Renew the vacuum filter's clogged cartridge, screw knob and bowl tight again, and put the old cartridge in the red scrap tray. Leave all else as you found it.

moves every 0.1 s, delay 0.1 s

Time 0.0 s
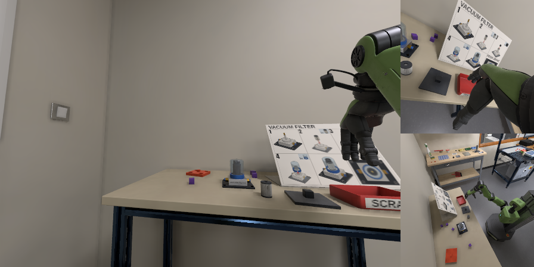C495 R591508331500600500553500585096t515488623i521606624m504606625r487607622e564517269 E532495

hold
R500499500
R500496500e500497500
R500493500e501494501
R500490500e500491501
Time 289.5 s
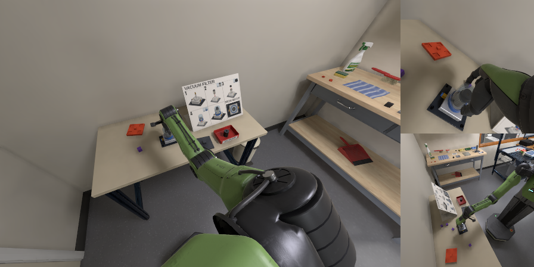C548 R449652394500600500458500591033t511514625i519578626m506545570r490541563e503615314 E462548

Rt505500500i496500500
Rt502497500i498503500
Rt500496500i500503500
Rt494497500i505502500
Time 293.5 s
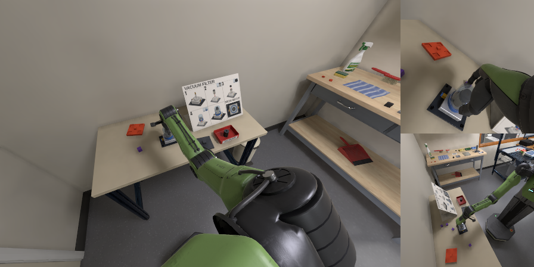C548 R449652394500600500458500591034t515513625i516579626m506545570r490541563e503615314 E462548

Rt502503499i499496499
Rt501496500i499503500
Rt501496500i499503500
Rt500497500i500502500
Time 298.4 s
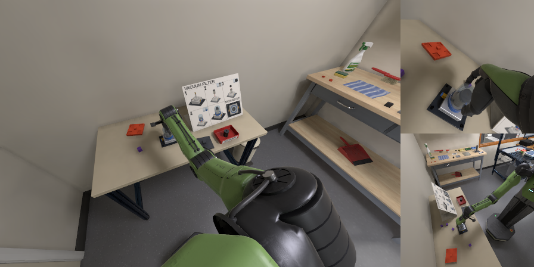C548 R449652394500600500458500591033t509514625i519578625m506544570r490541562e503615314 E462548

Rt504500500i497500500
Rt501497500i499503500
Rt499495500i500504500
Rt496497500i504503500
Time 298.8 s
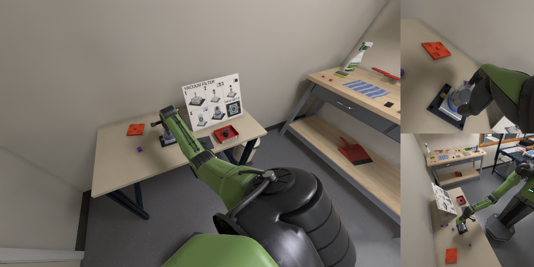C548 R449652394500600500458500591037t515511625i514581625m506544570r490541562e503615314 E462548

Rt488500500i512500500
Rt481505500i518495500
Rt481508499i519492500
Rt489510499i511491500
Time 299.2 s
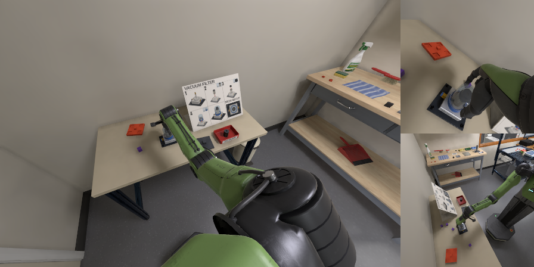C548 R449652394500600500459500591036t499511625i530580625m506544570r490541562e503615314 E462548

Rt501514500i500487499
Rt510519501i492483497
Rt512521501i490481496
Rt515514501i490484496
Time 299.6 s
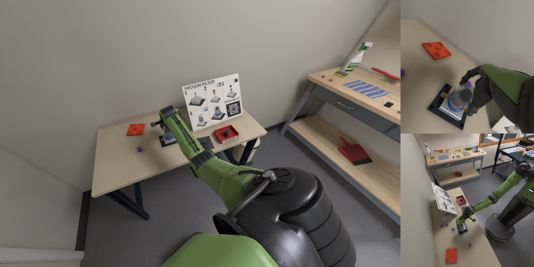C548 R449651394500600500459500591023t494521624i536572625m506544570r490541562e503615314 E462548

Rt515513501i489484496
Rt516513500i489484496
Rt516514499i489484496
Rt516516498i489484496
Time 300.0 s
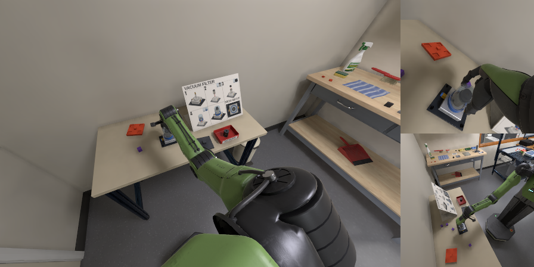C548 R449651394500600500458500591027t499518625i531574626m506544570r490541562e503615314 E462548

Rt516517497i490483496
Rt515518496i492482495
Rt513520496i493482496
Rt511520496
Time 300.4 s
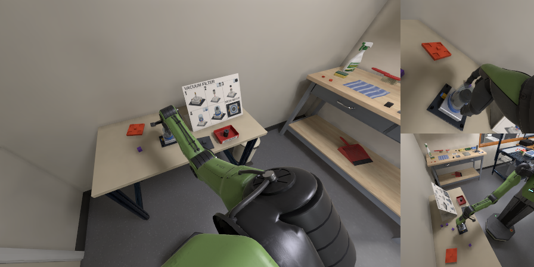C548 R449652394500600500458500591033t511514625i519578626m506544570r490541562e503615314 E462548

Rt502498500i497502500
Rt499495500i500505500
Rt496496500i502504500
Rt490498500i509501500
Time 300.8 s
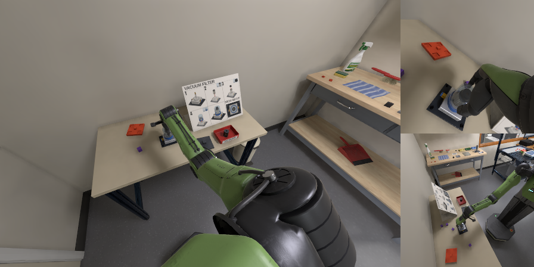C548 R449652394500600500459500591038t515510625i514582625m506544570r490541562e503615314 E462548

Rt483503500i516497500
Rt481507499i520493500
Rt485509499i514492500
Rt496512500i504489500
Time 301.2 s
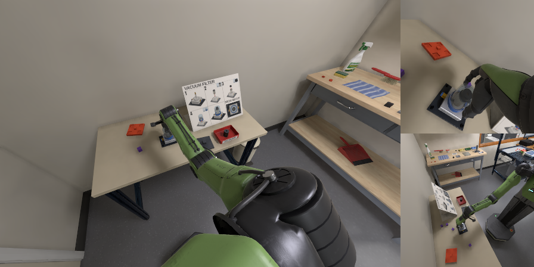C548 R449652394500600500459500591033t496513624i534578625m506544570r490541562e503615314 E462548

Rt506517501i495485498
Rt512521501i491481496
Rt516516501i491484496
Ri490484496
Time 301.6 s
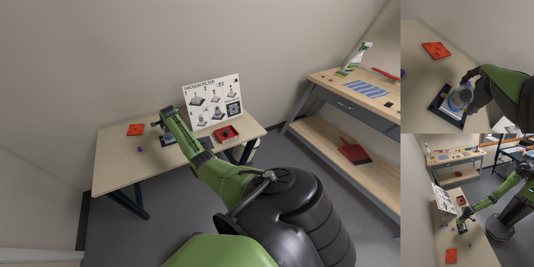C548 R449651394500600500459500591022t494521625i536572626m506544570r490541562e503615314 E462548

Rt515513500i489484496
Rt515514499i489484496
Rt516515498i489484495
Rt516516497i489484495
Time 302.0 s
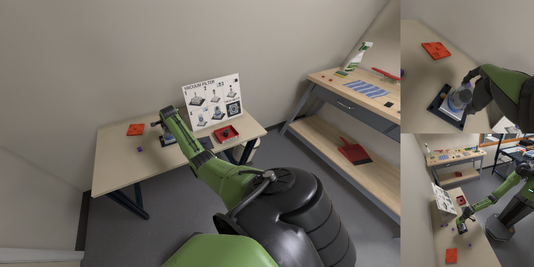C548 R449651394500600500459500591028t501517625i529575626m506544570r490541562e503615314 E462548

Rt516517497i491483496
Rt514519496i493482496
Rt512520497i495481497
Rt503499500i496501500
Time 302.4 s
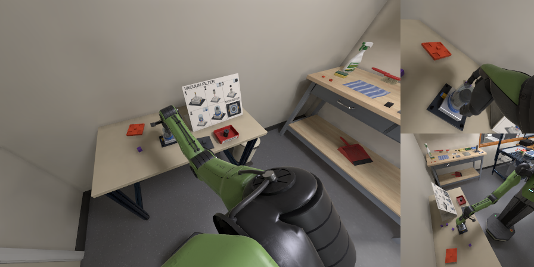C548 R449652394500600500458500591033t513513625i517578625m506544570r490541562e503615314 E462548

Rt501496500i499504500
Rt499495500i501504500
Rt495497500i506502500
Rt486501500i513499500
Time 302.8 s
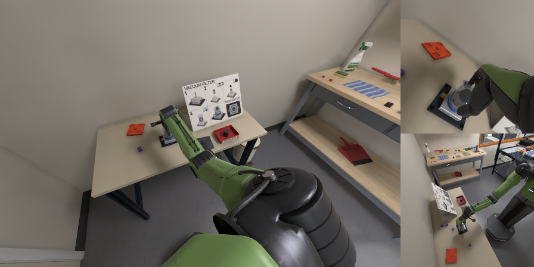C548 R449652394500600500459500591039t514509625i515582625m506544570r490541562e503615314 E462548

Rt480506499i519495500
Rt482509499i518492500
Rt491510499i508490499
Rt503515501i498486499
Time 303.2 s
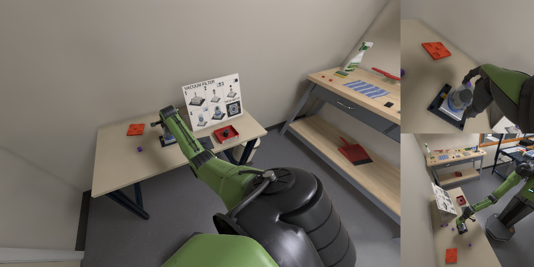C548 R449652394500600500459500591031t493515624i537576625m506544570r490541562e503615314 E462548

Rt510519501i491482497
Rt516516502i491484497
Ri490484496
Rt515513500i490484496
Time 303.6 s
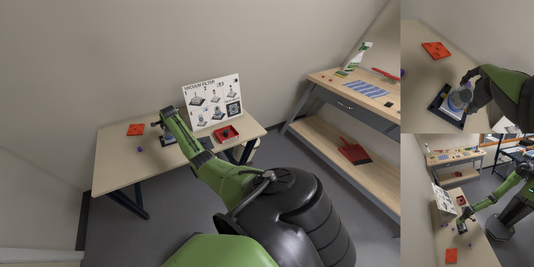C548 R449651394500600500459500591024t496520625i535573625m506544570r490541562e503615314 E462548

Rt515514499i490484496
Rt515515498i489484496
Rt516516497i489484495
Rt516517497i490484496
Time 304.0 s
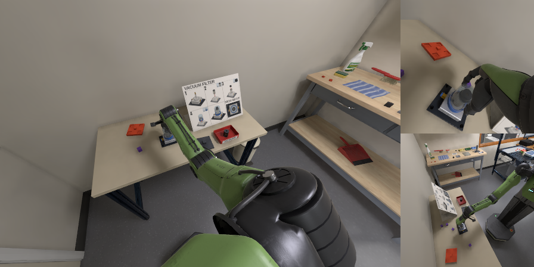C548 R449651394500600500458500591029t503516625i528575626m506544570r490541562e503615314 E462548

Rt515519497i492483496
Rt513520496i494482496
Rt504500500i494501500
Rt501498499i497503500
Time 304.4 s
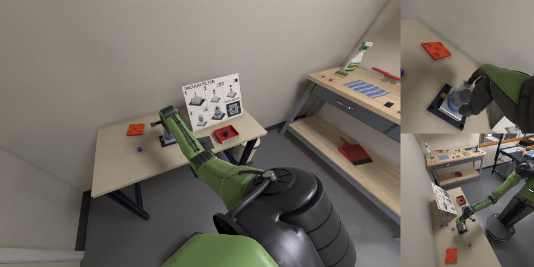C548 R449652394500600500458500591033t515513625i516578625m506544570r490541562e503615314 E462548

Rt500496499i499504500
Rt497497500i503503500
Rt490499500i510500500
Rt482504500i517496500
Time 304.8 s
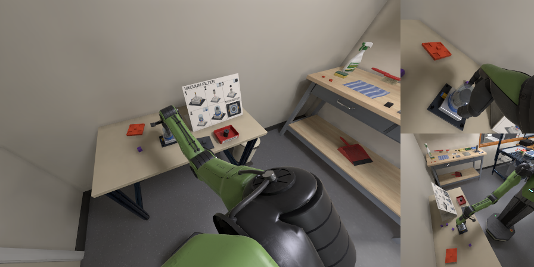C548 R449652394500600500459500591040t513509624i516583625m506544570r490541562e503615314 E462548

Rt480508499i519492500
Rt487509499i513492500
Rt498512500i502489499
Rt508517502i493484498
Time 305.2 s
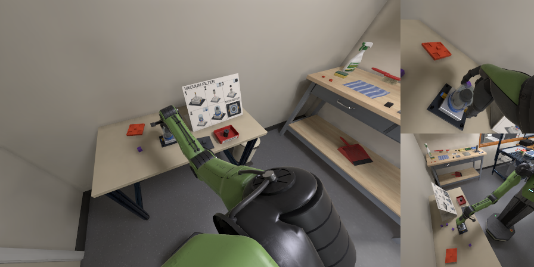C548 R449652394500600500459500591027t492517624i537574625m506544570r490541562e503615314 E462548

Rt512519501i491482496
Rt515514502i491484497
Rt516513501
Rt516513500i490485496
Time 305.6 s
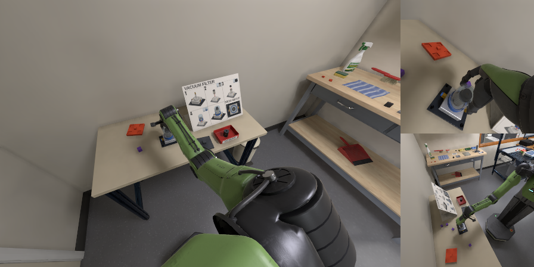C548 R449651394500600500459500591024t496520625i535573626m506544570r490541562e503615314 E462548

Rt515514498i489484495
Rt515515497i488484495
Rt516516497i489484496
Rt516518497i491483496
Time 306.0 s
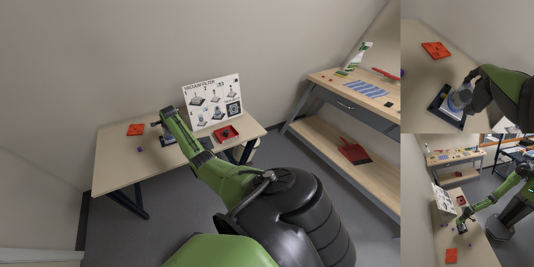C548 R449652394500600500458500591030t504516625i525576625m506544570r490541562e503615314 E462548

Rt514519497i493482497
hold
Rt502499499i497502500
Rt500495500i499504500
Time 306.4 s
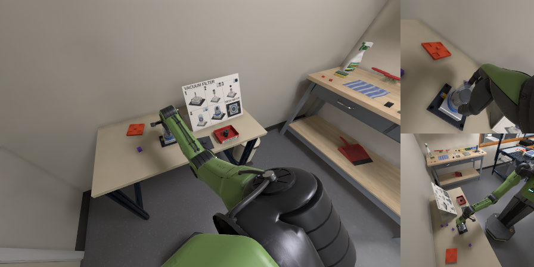C548 R449652394500600500458500591033t516514625i515579625m506544570r490541562e503615314 E462548

Rt498495500i500504500
Rt493498500i507502500
Rt485502500i515498500
Rt480507499i520494500
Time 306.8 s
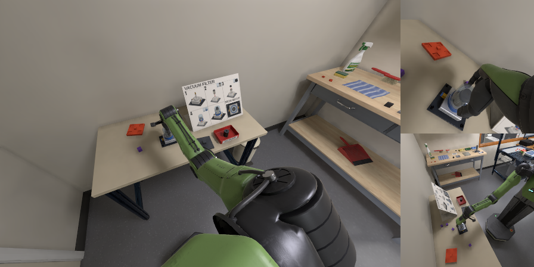C548 R449652394500600500459500591040t511509625i519582626m506544570r490541562e503615314 E462548

Rt483508499i517492500
Rt493511499i506490499
Rt505516501i496485498
Rt511520501i490482496
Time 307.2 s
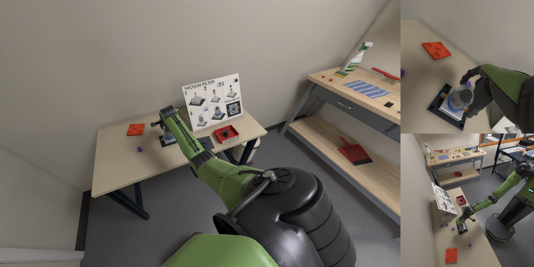C548 R449652394500600500459500591026t492517624i537572625m506544570r490541562e503615314 E462548

Rt516515502
Ri490484496
Rt515513500i490484496
Rt515514499i490485496
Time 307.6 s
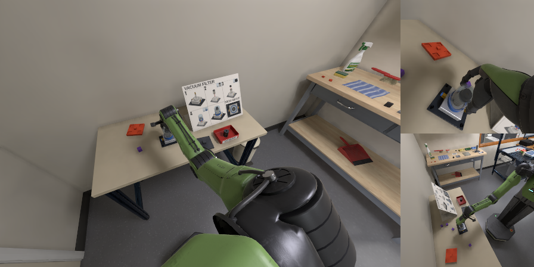C548 R449651394500600500459500591025t498519625i534573625m506544570r490541562e503615314 E462548

Rt515515498i489485496
Rt516516498i489484496
Rt516517497i490483496
Rt514519496i492482496
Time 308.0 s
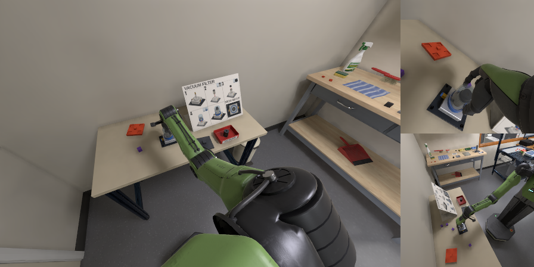C548 R449652394500600500458500591031t506515625i524577626m506544570r490541562e503615314 E462548

Rt512520496i494482496
Rt503499499i495501500
Rt500497499i498504500
Rt499495500i500505500
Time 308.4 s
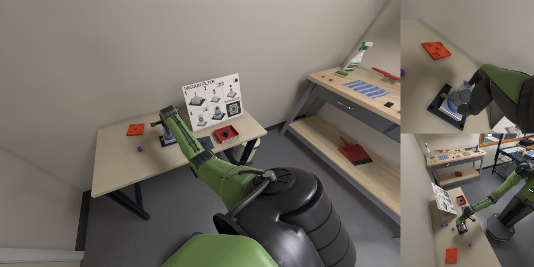C548 R449652394500600500458500591035t516512625i514579625m506544570r490541562e503615314 E462548

Rt495497500i504503500
Rt488500500i512500500
Rt481505500i519495500
Rt481508499i519492500
